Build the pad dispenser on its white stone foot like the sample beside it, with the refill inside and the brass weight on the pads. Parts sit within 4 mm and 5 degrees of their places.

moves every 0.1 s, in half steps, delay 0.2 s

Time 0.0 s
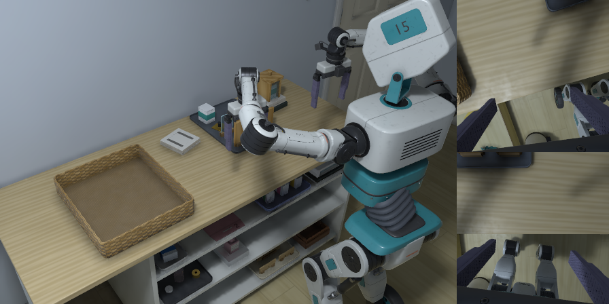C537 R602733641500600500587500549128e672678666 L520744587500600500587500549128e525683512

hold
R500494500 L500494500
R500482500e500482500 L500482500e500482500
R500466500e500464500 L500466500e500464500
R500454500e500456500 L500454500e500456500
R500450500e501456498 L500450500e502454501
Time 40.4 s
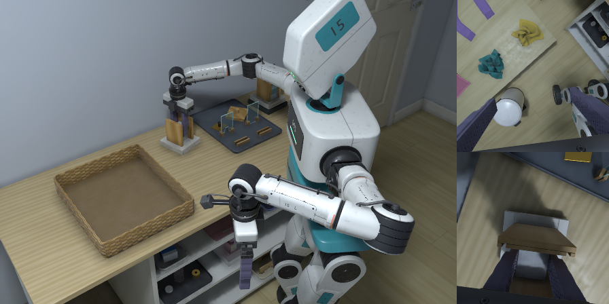C537 R454783658500600500580500441045e528706664 L513728437500600500492500600128e583667410

R500500500500500500529
hold
R500492500
R500480500
R499460502
R499442502
R500428500
R502422501
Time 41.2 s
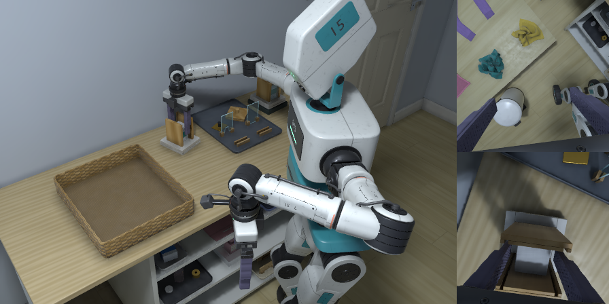C537 R454778658500600500580500441074e529705664 L513728437500600500492500600128e583667410

R510430508500506500500
R521444517500514500465
R537466527501528498500
R552488539499538497500
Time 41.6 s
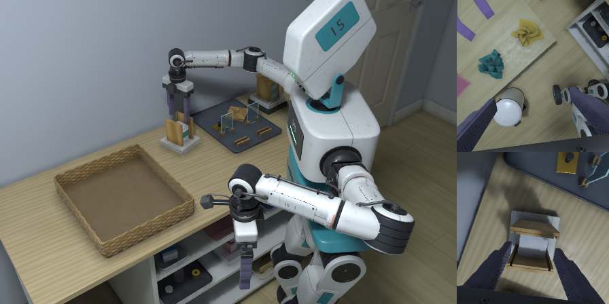C537 R455762659499600500579501439074e530700666 L513728437500600500492500600128e583667410

R563508549498546499500
R570522552500550500500
R568534552500550500500
R566546551498548499500
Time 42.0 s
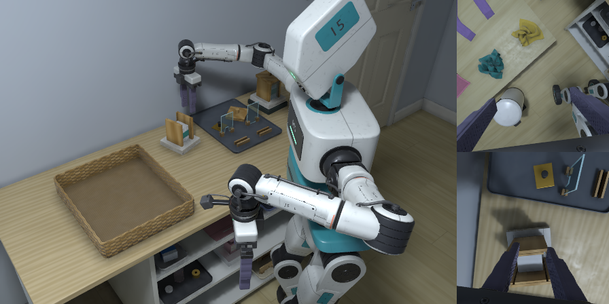C537 R466758668500600500560500420039e540699672 L513728437500600500492500600128e583667410

R564556550498548499500
R565562548500546500500
R563564548500544500500
R558562544500542500500
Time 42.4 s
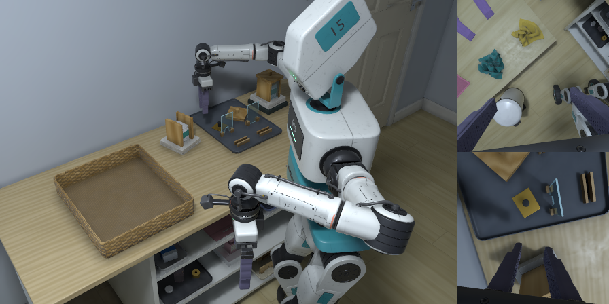C537 R481768679500600500525500403039e556698677 L513728437500600500492500600128e583667410

R546558537500536500500
R534550528500526500500
R521536517501514498500
R510522508501506498500
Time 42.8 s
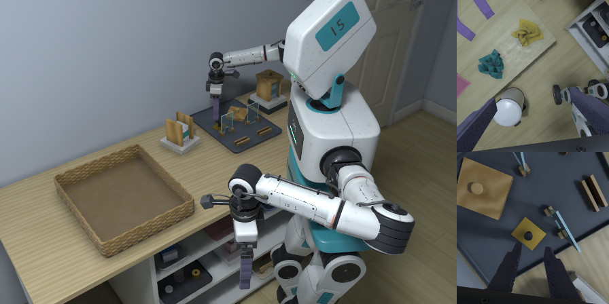C537 R493782689499600500493500400039e566697679 L513728437500600500492500600128e583667410

R502510501500502500500
hold
hold
hold
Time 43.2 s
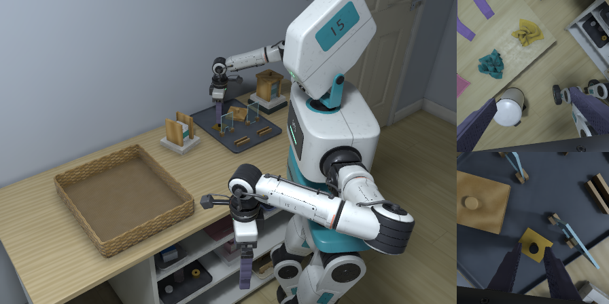C537 R496788691500600500486500401039e566697679 L513728437500600500492500600128e583667410

R498500499
R498502499
R499506497
R501510498
R501510498
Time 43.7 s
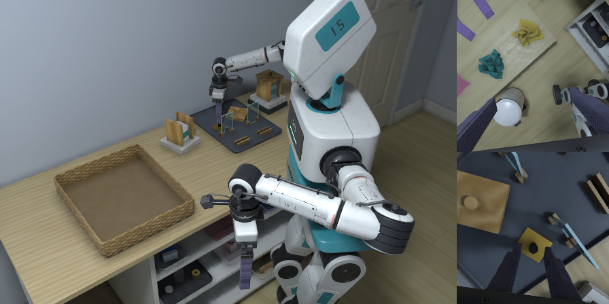C537 R496788691500600500486500401039e566697679 L513728437500600500492500600128e583667410

R500510500
R498512499
R500512500
R500510500
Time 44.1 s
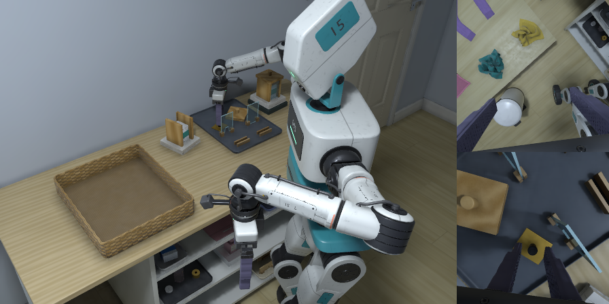C537 R496790690500600500486500401039e566697679 L513728437500600500492500600128e583667410

R500510500
R500512500
R500512500
R500510500
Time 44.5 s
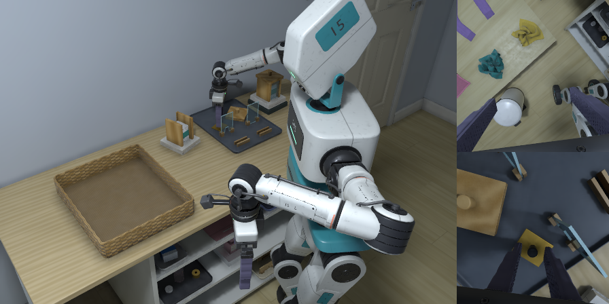C537 R496792690500600500486500401039e565698679 L513728437500600500492500600128e583667410

R500506500
R500504500
hold
hold
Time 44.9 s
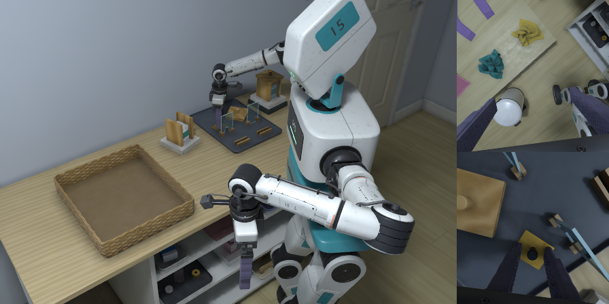C537 R496795690500600500486500401039e564698679 L513728437500600500492500600128e583667410

hold
R500498500500500500461
hold
hold
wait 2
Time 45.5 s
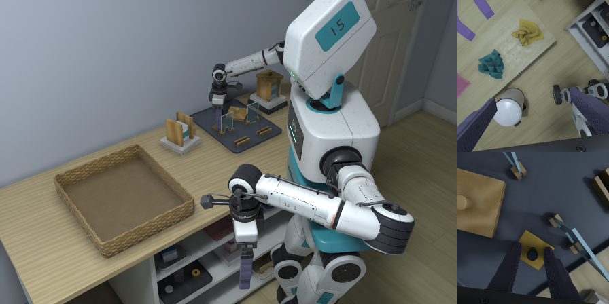C537 R496795690500600500486500401039e564698679 L513728437500600500492500600128e583667410

hold
R500496500
R500486500
R494470498500494500500
R486452491500486500500
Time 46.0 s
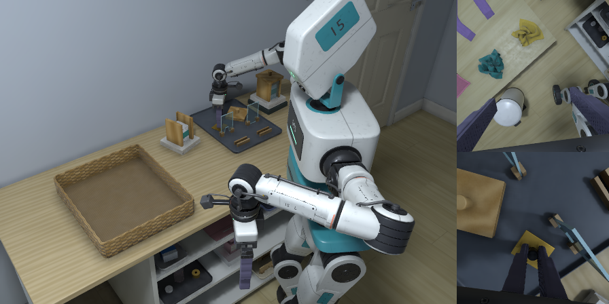C537 R496795690500600500486500401017e564698679 L513728437500600500492500600128e583667410

R476440480500474500500
R462430471500462500500
R453426465500454500500
R450426462500448500500
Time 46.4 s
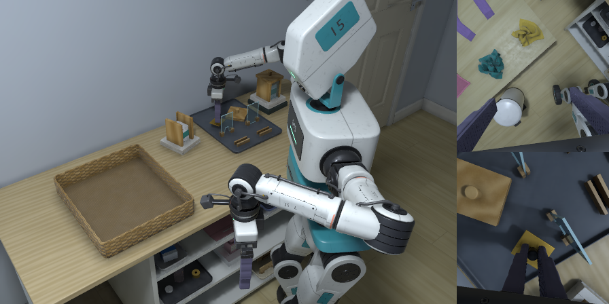C537 R493785688500600500497500400017e565697679 L513728437500600500492500600128e583667410

R449430459500446500500
R447432459500446500500e450500490
R447438460500446500500e445496488
R447450459500446500500e444496485
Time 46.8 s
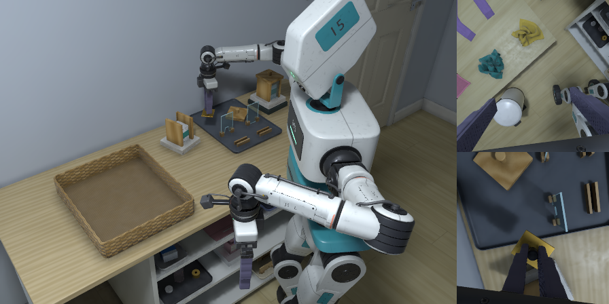C537 R482768680500600500536500407017e557698678 L513728437500600500492500600128e583667410

R447466459500446500500e443500481
R447478460500446500500e444498479
R447488460500446500500
R447492460502446501500
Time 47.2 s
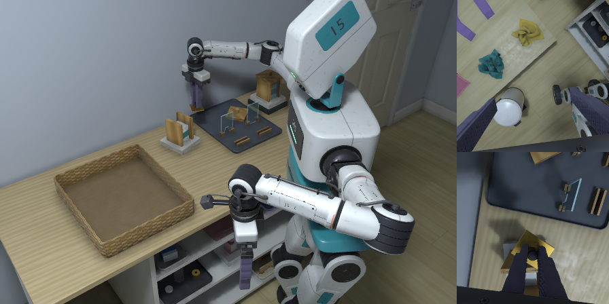C537 R470757671500600500571500430017e545698674 L513728437500600500492500600128e583667410

R450496462502450501500
R459504467499458502500
R470512478499468502500
R482516487500480500500
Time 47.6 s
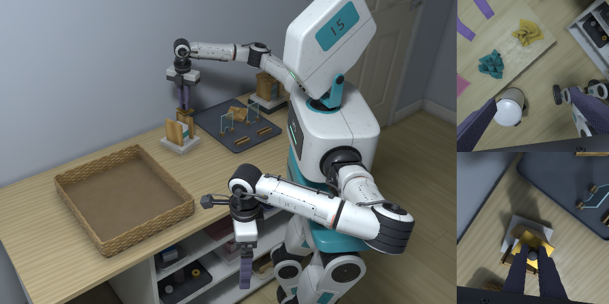C537 R459755662500600500593500464017e533697668 L513728437500600500492500600128e583667410

R490516492500490500500
R497512497
R500506500
hold
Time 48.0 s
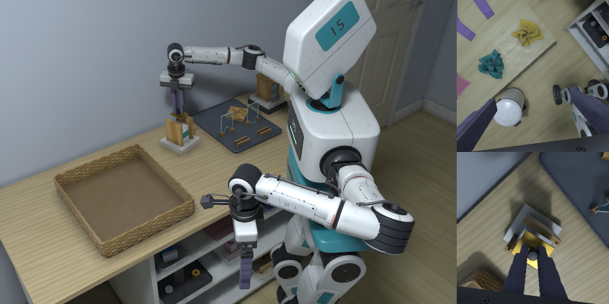C537 R454758658500600500598500481017e528698665 L513728437500600500492500600128e583667410

hold
R500502500
R500504500
R499510502
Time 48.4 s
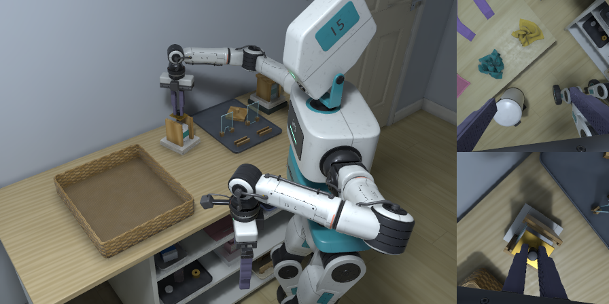C537 R454759658500600500598500481017e528699665 L513728437500600500492500600128e583667410

R501516503
R502520501
R500522500
R500528500
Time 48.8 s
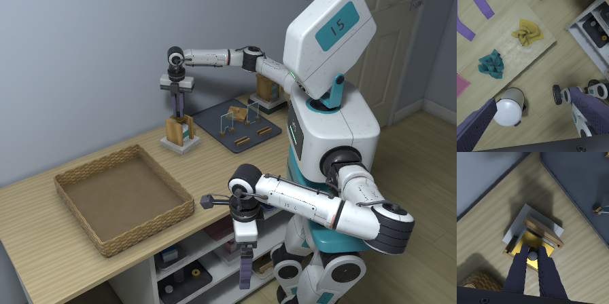C537 R454762659500600500598500481017e529700665 L513728437500600500492500600128e583667410

R500532500
R500528500
R500522500
R500514500
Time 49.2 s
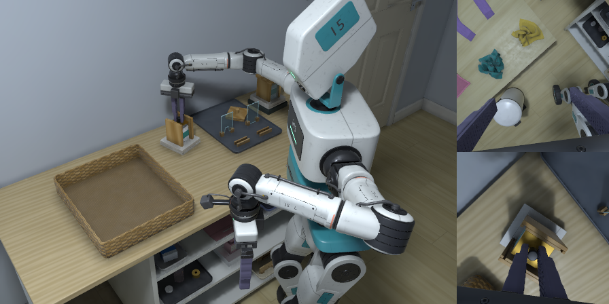C537 R454769659500600500598500481017e529702665 L513728437500600500492500600128e583667410

R500506500
R500502500
hold
hold
R500500500500500500510
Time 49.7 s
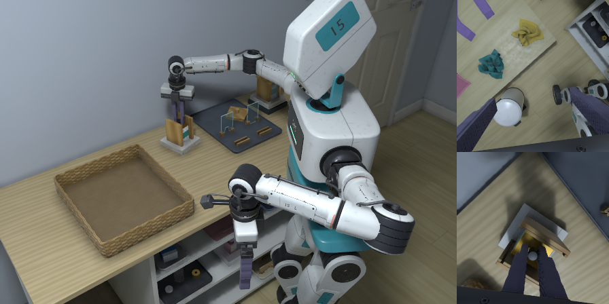C537 R454771659500600500598500481017e529703665 L513728437500600500492500600128e583667410

R500498500500500500509
R500490500
R500478500
R502462501
R504448501500502500500
R517446506500508500500
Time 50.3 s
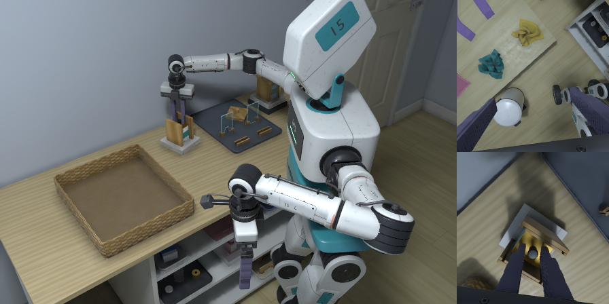C537 R454769659500600500598500481026e529702665 L513728437500600500492500600128e583667410

R534454513500514500500
R556474521500522500500
R576494527500530500500
R589504531498534499500
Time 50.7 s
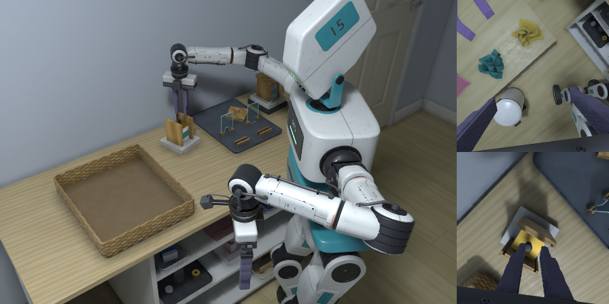C537 R458758660499600500597501475026e532699667 L513728437500600500492500600128e583667410

R592508533498536499500
R594510534499538497500
R594510534499538497500
R592512533498536499500
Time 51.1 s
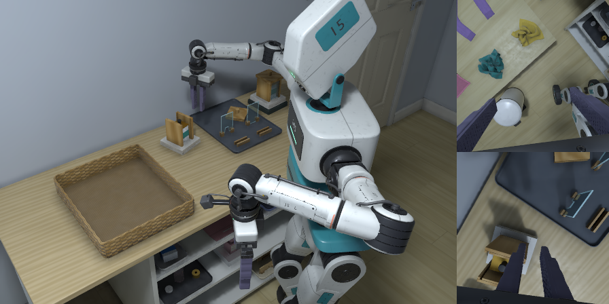C537 R476758667499600500587501451026e551698676 L513728437500600500492500600128e583667410

R587516531498534499500
R570520524501528498500e567494504
R551522517501520498500
R528518511498512499500
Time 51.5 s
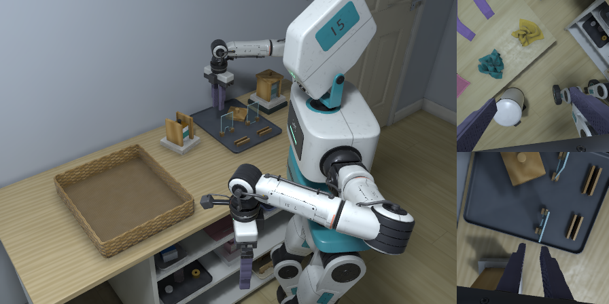C537 R497761674499600500570501429026e572694679 L513728437500600500492500600128e583667410

R513514505
R504508501
hold
hold
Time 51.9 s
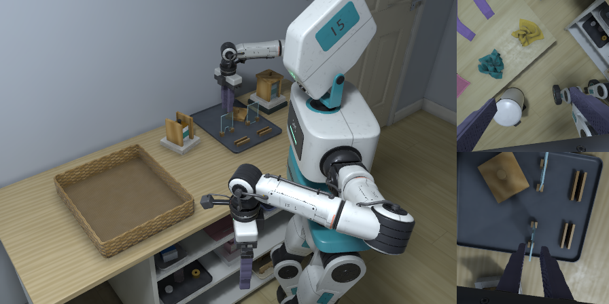C537 R504765677500600500562500422026e580694679 L513728437500600500492500600128e583667410

hold
hold
R497500501
hold
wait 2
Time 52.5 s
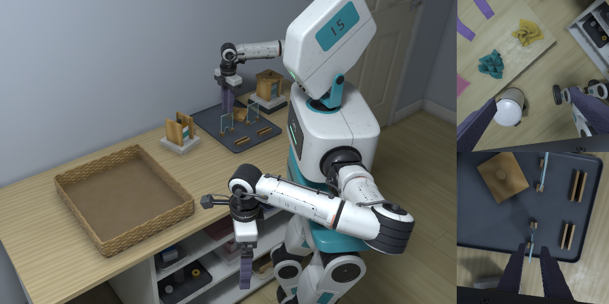C537 R504765677500600500563500422026e580694679 L513728437500600500492500600128e583667410

R500506500
R500516500500502500500
R499528502
R501538503
R502540501
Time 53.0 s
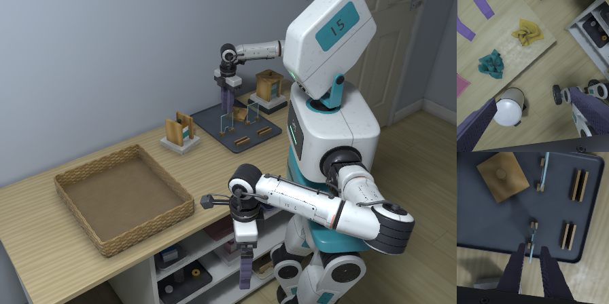C537 R504767677500600500562500422026e579694679 L513728437500600500492500600128e583667410

R500534500
R500522500
R500510500
R500504500
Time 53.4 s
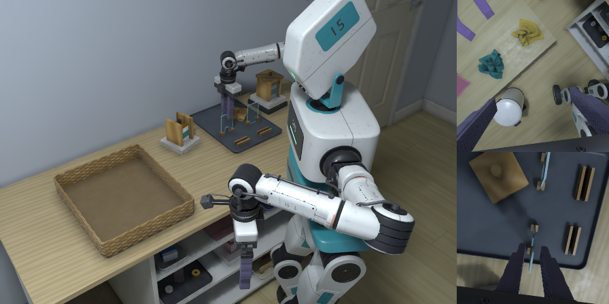C537 R504775677500600499562500421026e578694679 L513728437500600500492500600128e583667410

hold
hold
R500500500500502500474
hold
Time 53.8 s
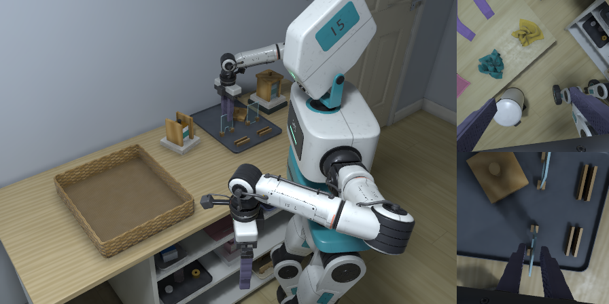C537 R504777677500600500562500421026e578694679 L513728437500600500492500600128e583667410

hold
hold
hold
hold
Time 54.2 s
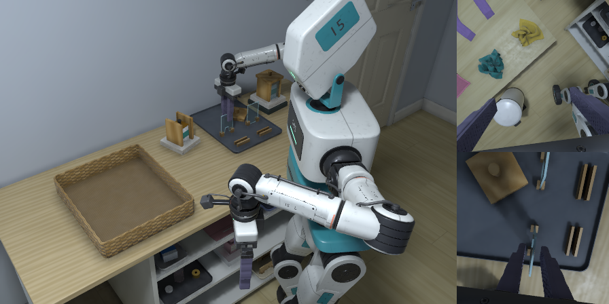C537 R504777677500600500561500421023e578694679 L513728437500600500492500600128e583667410

hold
hold
R500492500
R500480500
R499462497
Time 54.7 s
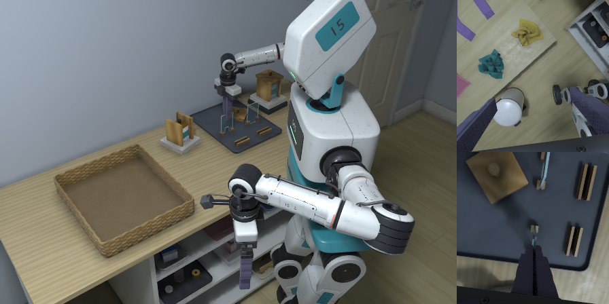C537 R504776677500600500561500421002e578694679 L513728437500600500492500600128e583667410

R495446496
R484434492500498500500
R472430485500494500500
R456432475501490498500
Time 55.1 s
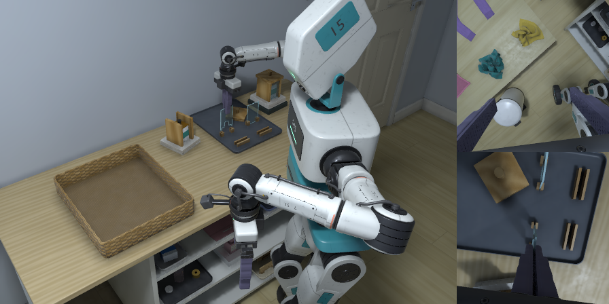C537 R503767677499600500561500421002e579693679 L513728437500600500492500600128e583667410

R442436467501490498500
R434438464500488500500
R431440461500488500500
R429444460500488500500
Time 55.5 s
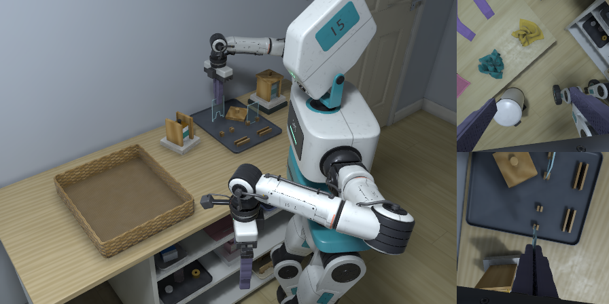C537 R493751671500600500567500426002e569695679 L513728437500600500492500600128e583667410

R426450459502486501500e412494477 Le500500500
R422462458502484501500
R422472458501486503500
R431490461499488502500
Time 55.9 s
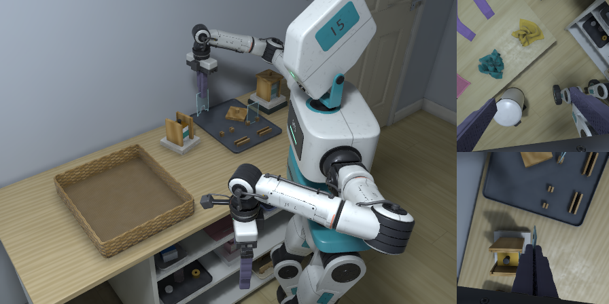C537 R476739661500600500574500433002e549696675 L513728437500600500492500600128e583667410

R446504469500490500500
R464514482502494501500
R482518491501496503500
R493516497499498502500
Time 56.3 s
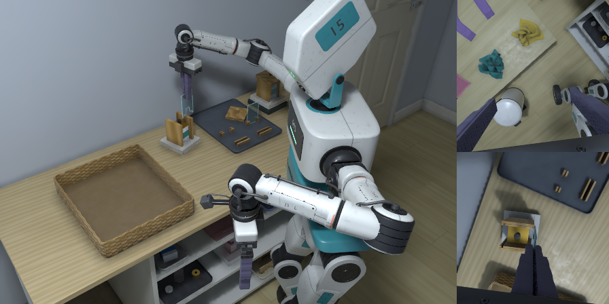C537 R463738654501600500580499440002e533694668 L513728437500600500492500600128e583667410

R498510499
R500504500
hold
hold
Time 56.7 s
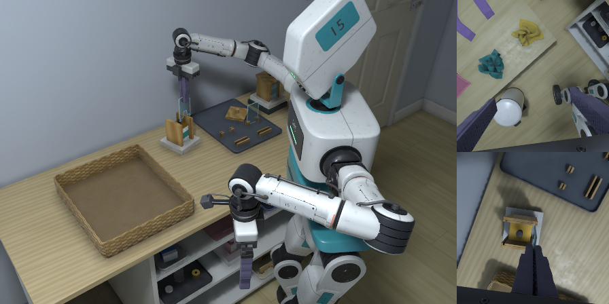C537 R461741653500600500581500441002e531695667 L513728437500600500492500600128e583667410

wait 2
R500502500
R500504500
R500508500
R500510500
R499510502
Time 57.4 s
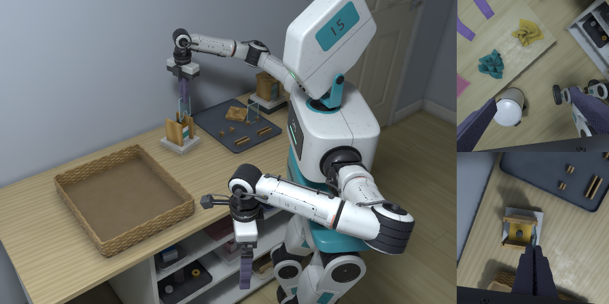C537 R461741653500600500581500441002e532695667 L513728437500600500492500600128e583667410

R501508503
R502510501
R501510498
R500510500
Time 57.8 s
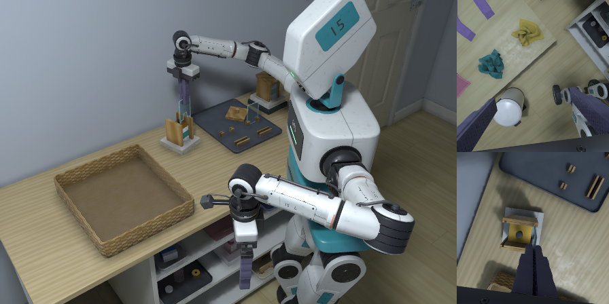C537 R461744653500600500581500441002e532696667 L513728437500600500492500600128e583667410

R500508500
R500508500
hold
R500502500
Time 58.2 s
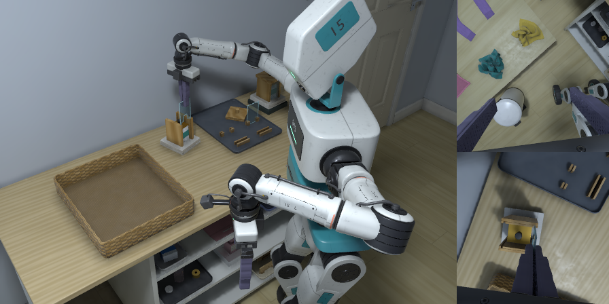C537 R461746653500600500581500441002e533697668 L513728437500600500492500600128e583667410

hold
hold
R500508500
R500516500
R500530500
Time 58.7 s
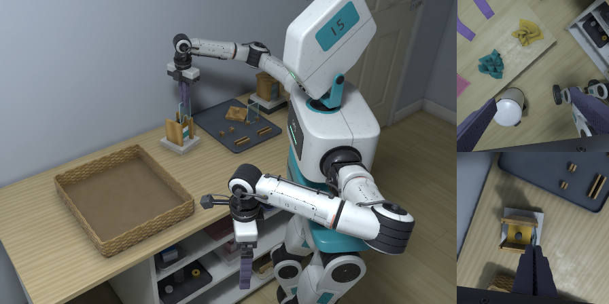C537 R461746653500600500581500441002e533697668 L513728437500600500492500600128e583667410

R498542499
R500548500
R500550500
R500550500
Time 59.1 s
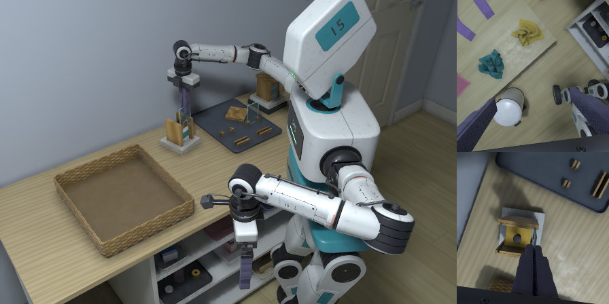C537 R461754653500600500581500441002e533699668 L513728437500600500492500600128e583667410

R500548500
R500544500
R500538500
R500528500
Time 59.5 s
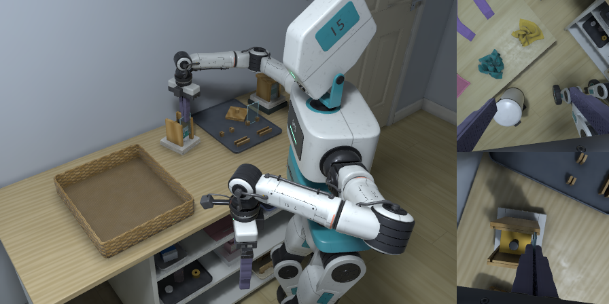C537 R461765653500600500581500441002e534702668 L513728437500600500492500600128e583667410

R500518500
R500510500
hold
R500502500
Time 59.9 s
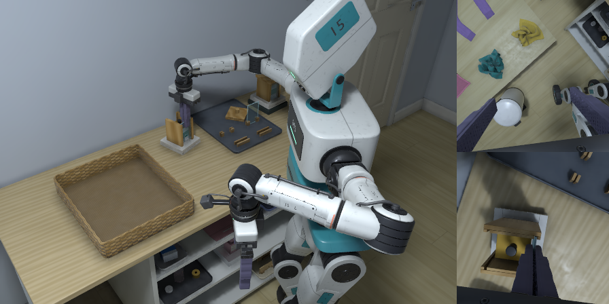C537 R461771653500600500581500441002e535704668 L513728437500600500492500600128e583667410

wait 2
R500500500500500500511
hold
R500492500
R500480500
R500460500
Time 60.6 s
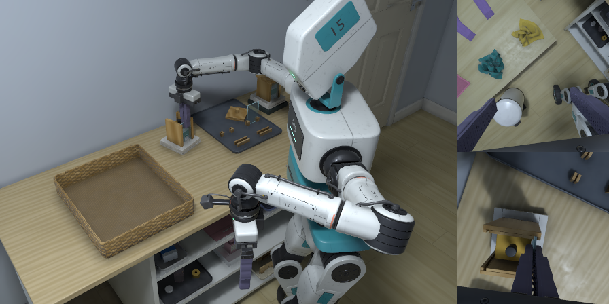C537 R461771653500600500581500441012e535704668 L513728437500600500492500600128e583667410

R502444501
R512442509500502500500
R525448518500504500513
R546466530500504500500
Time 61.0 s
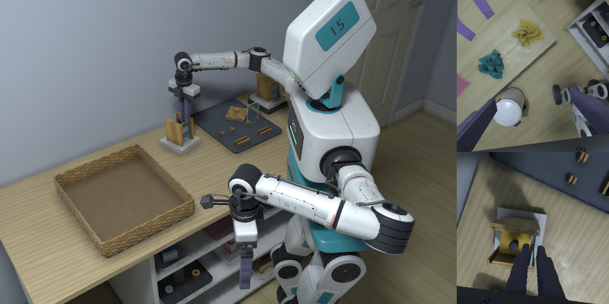C537 R461763653500600500581500441013e535702669 L513728437500600500492500600128e583667410

R565486542500506500500
R578500549501508498500
R583506553499508497500
R585510553498508499500
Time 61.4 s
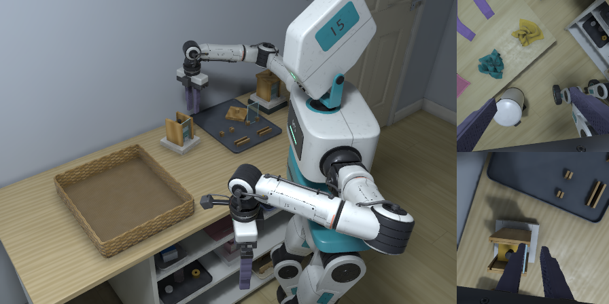C537 R471755660499600500578501438026e545699674 L513728437500600500492500600128e583667410

R586510556500510500500
R586508556500510500500
R585508553498508499500e586484505
R586508554499508497500e584488498
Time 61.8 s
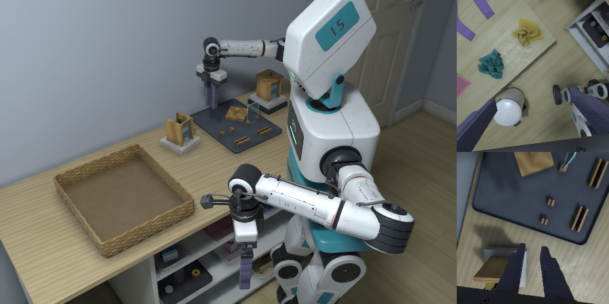C537 R490757672499600500574501433026e565696679 L513728437500600500492500600128e583667410

R586508556501510498500e582488493
R586508554501510498500e577490489
R585508553500508500500
R582510555500508500500
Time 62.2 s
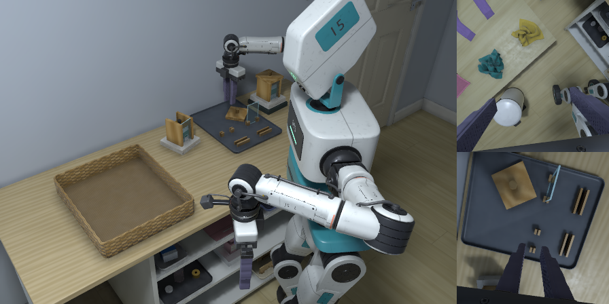C537 R509759684499600500569500428026e584692678 L513728437500600500492500600128e583667410

R579514551501508498500
R564518541501506498500
R546520530500504500500e528502489
R526520516500504500500e515506495
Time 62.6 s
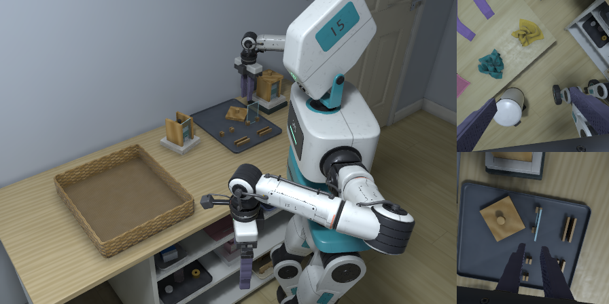C537 R528761696499600500564500423026e600689674 L513728437500600500492500600128e583667410

R511514506e504506500
R503508503
hold
hold
